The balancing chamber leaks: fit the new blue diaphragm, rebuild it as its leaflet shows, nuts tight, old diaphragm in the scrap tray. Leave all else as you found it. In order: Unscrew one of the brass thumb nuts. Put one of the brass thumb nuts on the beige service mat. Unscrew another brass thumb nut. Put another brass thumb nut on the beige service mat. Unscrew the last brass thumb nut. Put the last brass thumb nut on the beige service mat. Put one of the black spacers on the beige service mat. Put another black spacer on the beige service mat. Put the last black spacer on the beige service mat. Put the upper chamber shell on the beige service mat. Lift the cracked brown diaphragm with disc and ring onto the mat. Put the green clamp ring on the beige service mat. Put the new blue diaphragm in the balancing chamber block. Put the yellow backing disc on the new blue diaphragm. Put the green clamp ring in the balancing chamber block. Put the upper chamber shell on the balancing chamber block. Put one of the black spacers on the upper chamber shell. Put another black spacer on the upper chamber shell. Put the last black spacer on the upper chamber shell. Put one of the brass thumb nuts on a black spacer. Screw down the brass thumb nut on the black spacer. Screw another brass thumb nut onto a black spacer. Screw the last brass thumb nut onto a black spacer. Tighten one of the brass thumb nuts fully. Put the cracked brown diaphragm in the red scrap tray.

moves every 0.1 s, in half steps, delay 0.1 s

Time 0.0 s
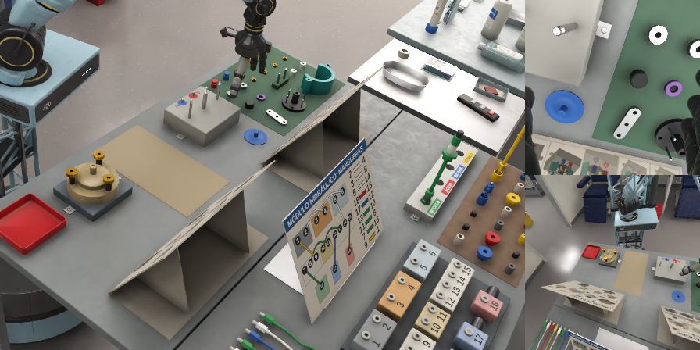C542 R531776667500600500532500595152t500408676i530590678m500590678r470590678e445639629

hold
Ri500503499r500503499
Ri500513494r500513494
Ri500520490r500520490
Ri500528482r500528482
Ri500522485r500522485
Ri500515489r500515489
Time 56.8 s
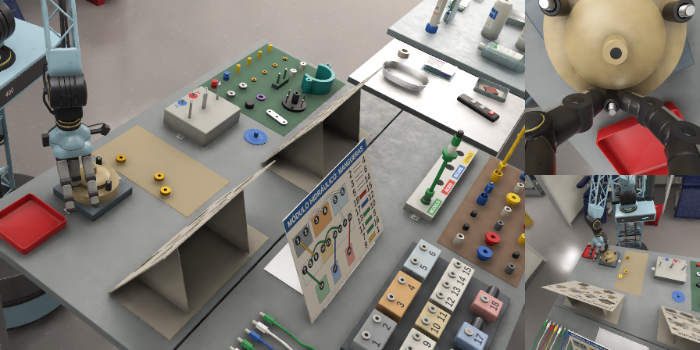C542 R424791541500600501545500411010t500481676i530621660m500515678r470621660e394627601

R500454500i500492506r500492506
R500438502i500492506r500492506
R507436506500494500500i500492505r500492505
R536446531500470502500i500492505r500492505e466482533
R567464558500444502500i500492505r500492505e484490533
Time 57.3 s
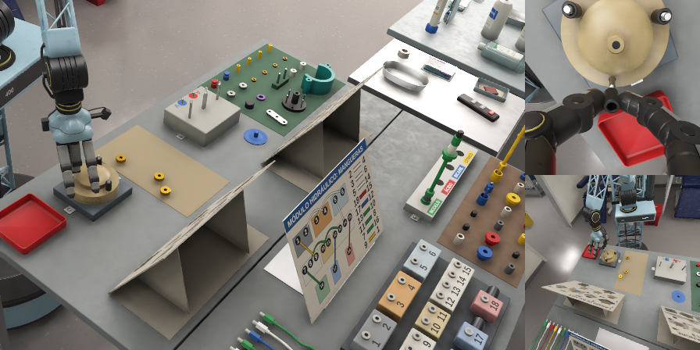C542 R425777542501600500548500413010t500482675i530609669m500514678r470609669e384622607

R591482578500428502500i500492505r500492505
R596492583500420500500i500492504r500492505
R598498584500416500500
R600506584502418500500
R598526584502422500500i500496501r500499500
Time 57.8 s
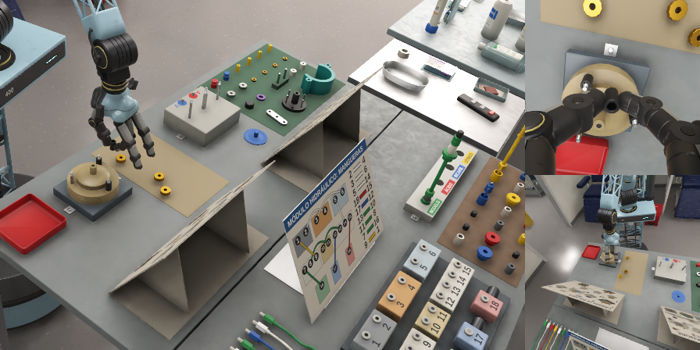C542 R449773563499600500594500465010t500482675i530598675m500514678r470599675e385621613

R589548578502426498500
R570578561500442498500
R550602542500460498500r500498501
R526602520500478498500
R509588506500492498500
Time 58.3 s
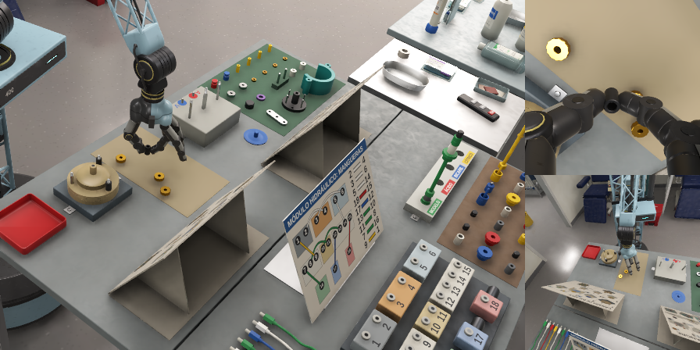C542 R469792579498600500598502518010t500482675i530594676m500514678r470597676e404630614

R500568502501498496500e547532484
R498550500
R498524498
R498506498
hold
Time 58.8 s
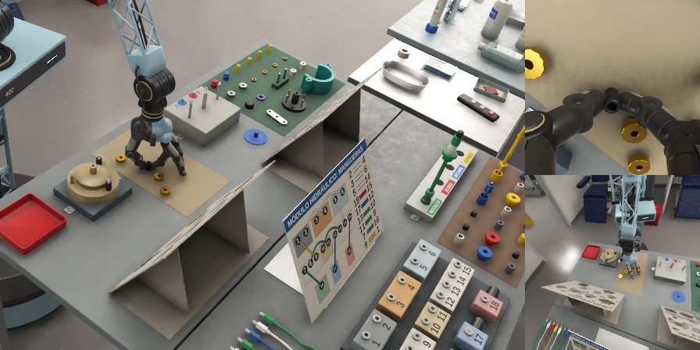C542 R469805580500600500598500521010t500482675i530594676m500514678r470596676e415638610

hold
Rt500512495m500481492
R500498500t500504499m500493498
Rt500499500m500501500
hold
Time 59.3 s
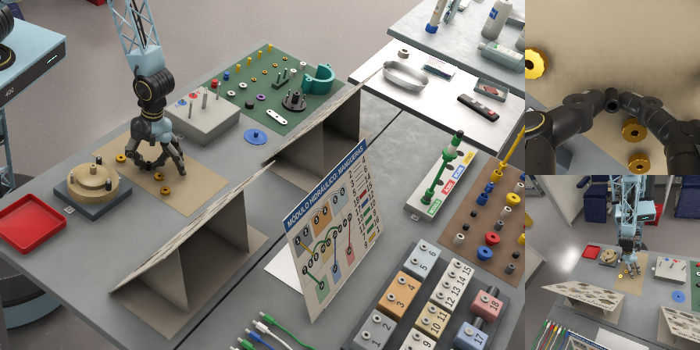C542 R469805580500600500598500520011t500481676i530594676m500515678r470596676e415637610

hold
Rt500499499m500500499
Rt500497500i500504498m500503500r500504498
R500496500t500492500i500512494m500508500r500512493
R500474500t500491500i500516491m500509500r500517490
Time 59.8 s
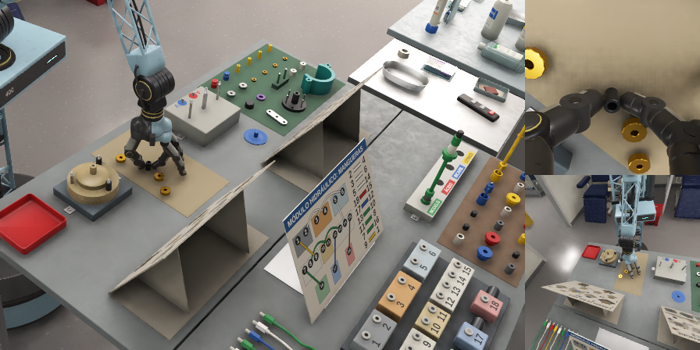C542 R469805580500600500598500520017t500478676i530596675m500518678r470597676e415637610

R498444498t500495500i500521488r500519488
R489414493500502500500i500514491m500503500r500516489
R474400486502506502500i500511492r500512491
R444410469502514502500i500507494r500507494
R415434452500520500500i500507495r500504496
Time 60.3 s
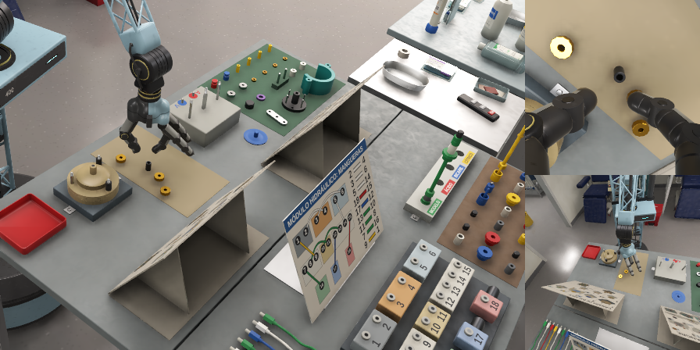C542 R465786578500600500599500517031t500472676i530619662m500526678r470622660e402629613

R396456441500524500500
R393470439500526502500r500504496
R407490448501522504500r500503497
R429510461502516502500i500501499r500503497
R462538477500510502500r500503497
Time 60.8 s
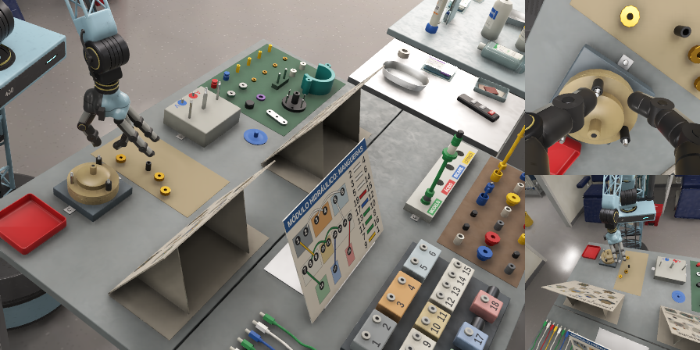C542 R440777564501600501600499497031t500472676i530623658m500526678r470620661e381620611

R488556491r500503497
R500560500i500502498r500503497
R498550500r500506495
R498528500r500507494
hold
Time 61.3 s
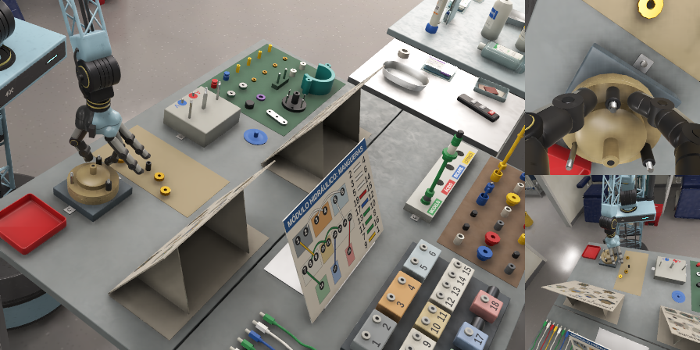C542 R437790562500600501600500494031t500472676i530623659m500526678r470620662e390624606

hold
hold
Rt500501500i500502498m500499500
R500502498t500505500m500496500
hold
Rm500496500
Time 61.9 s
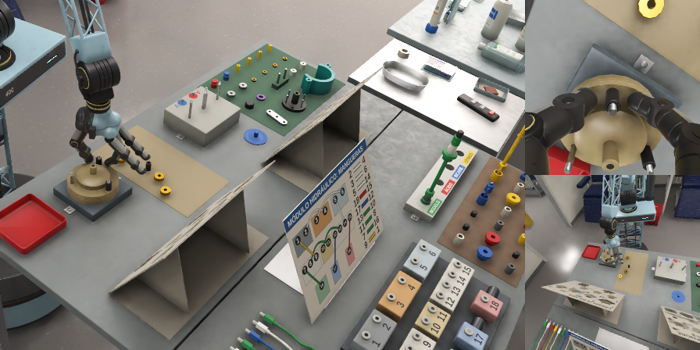C542 R437790562500600500600500494029t500473676i530622659m500525678r470625657e391625606

Rt500504500m500495500
Rt500504500
Rt500504500m500495500
Rt500504500m500495500
Rt500504500m500495500
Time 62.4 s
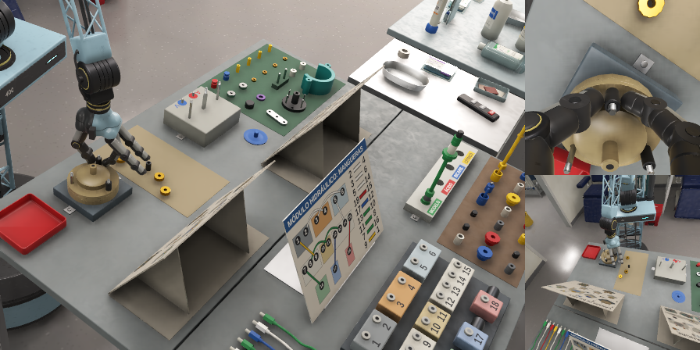C542 R437791561500600500600500494016t500479676i530622660m500518678r470625657e391625606

Rt500501500m500499500
Rt500506498i500501499m500490496r500498502
Rt500512495i500497502m500481491r500495505
R500498500t500516493i500493505m500475488r500491508
R500480500i500492506r500491507e488492516
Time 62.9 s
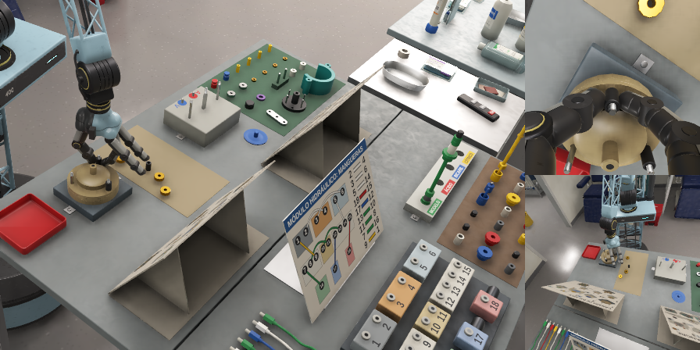C542 R437791561500600500600500494010t500482675i530618663m500515677r470621660e391625606

R500458500t500516493i500495504m500475488r500492506
R500442502i500498501m500475489r500492506
R501444506500498500500r500492505
R509476533500492502500i500499500r500492505
R518514564500486502500i500495503r500495503
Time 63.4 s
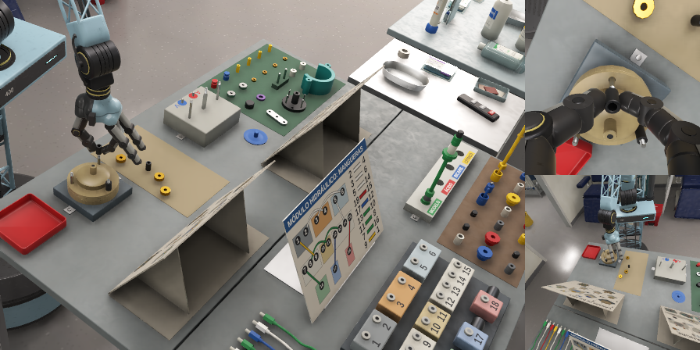C542 R437779563501600500600499495010t500482675i530608670m500515678r470608670e382621610

R524546585500482502500i500493504r500494503
R526558594500478500500
R525564596502478498500
R524566592502480498500i500496502r500495502
R518562572500484500500
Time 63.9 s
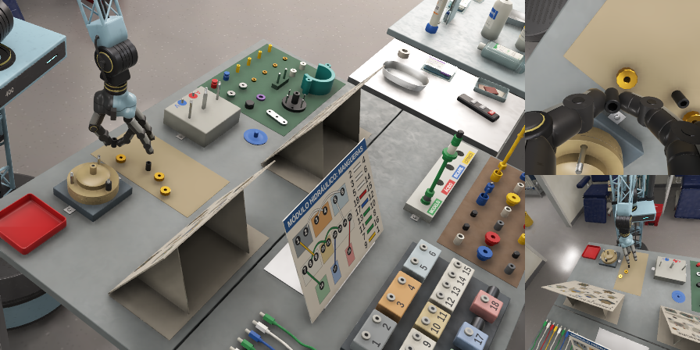C542 R444792586499600500599501513010t500482675i530602673m500515678r470601674e390623615

R512552548500488500500i500496502r500495502
R505544524
R501536506
R500522500
hold
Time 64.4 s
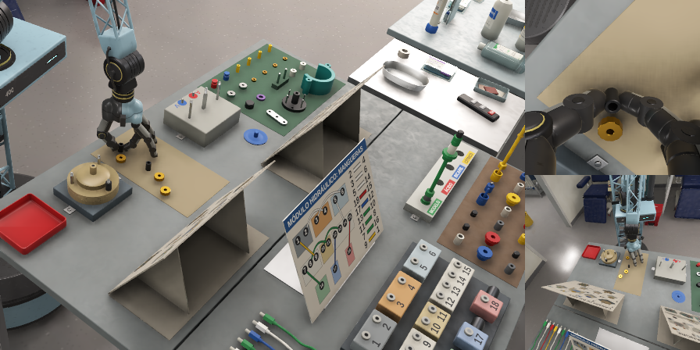C542 R446805595499600500598501520010t500482675i530598675m500515678r470596676e403630616

hold
hold
R500500500t500512496i500499500m500481492
Rt500504499m500493498
R500500500t500499500i500501500m500500501
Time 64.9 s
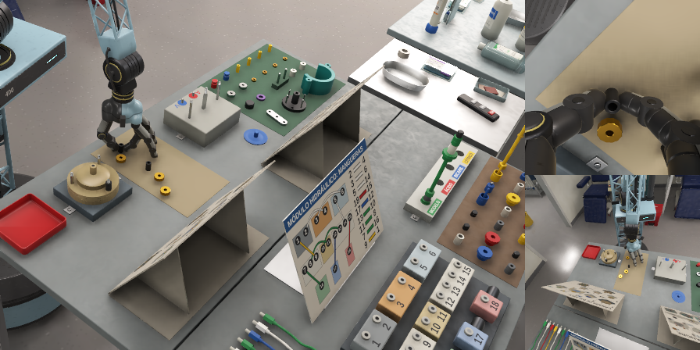C542 R446805595499600500598501520010t500482675i530597676m500515678r470595676e404630615

Ri500501500m500501500
Rt500499499
Rm500501499
Rt500497499m500503499
R500496500t500493500i500509495m500508499r500510495
